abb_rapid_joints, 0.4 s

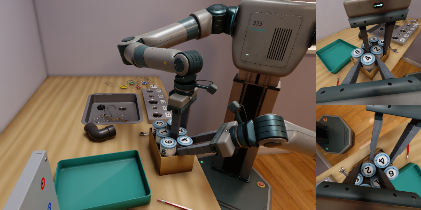R joints 67 40 -72 112 74 -98 161, 552 -192 96, 0 0 -100, 100 -5 0, 58. L joints 42 10 -45 89 -104 71 -44, 595 -147 95, -5 -82 -57, -100 6 0, 60. Torso joints 727. Camera 1148 5 535, -80 -38 -46, -46 89 6
T_ROB_R: MoveAbsJ [67.0,40.0,-72.3,112.1,74.4,-98.3,161.2], vmax, fine, tool0;
T_ROB_R: g_MoveTo 58.0;
T_ROB_L: MoveAbsJ [42.2,10.1,-44.8,89.1,-104.5,70.8,-44.2], vmax, fine, tool0;
T_ROB_L: g_MoveTo 59.8;
Set_torso [727.1];

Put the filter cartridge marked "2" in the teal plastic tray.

T_ROB_R: MoveAbsJ [67.3,40.1,-72.0,112.2,74.9,-98.7,161.2], vmax, fine, tool0;
T_ROB_R: g_MoveTo 43.0;
T_ROB_L: MoveAbsJ [42.2,10.1,-45.0,89.0,-104.7,70.9,-44.2], vmax, fine, tool0;
